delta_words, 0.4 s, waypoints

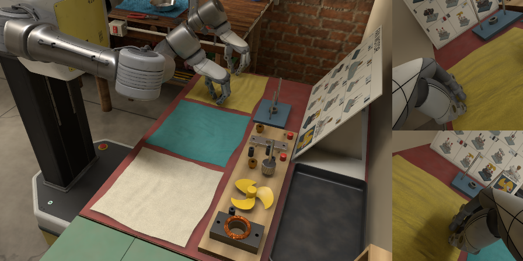R 77 655 995, 5 100 5, 92 -3 -39, 3, tips 17 41 134, 26 62 136, 6 59 134, -11 63 132. L 153 655 1175, -1 100 -8, -92 2 39, 1, tips 17 -43 133, 26 -62 136, 7 -57 133, -12 -63 131. Base. Camera 677, 0 63 78, 100 -1 0

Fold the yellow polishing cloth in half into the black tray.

R open 17t498492500i499506500m500510501r500507500 L right 0 open 19t498511500i499494499m499488502r500494500 B500500500
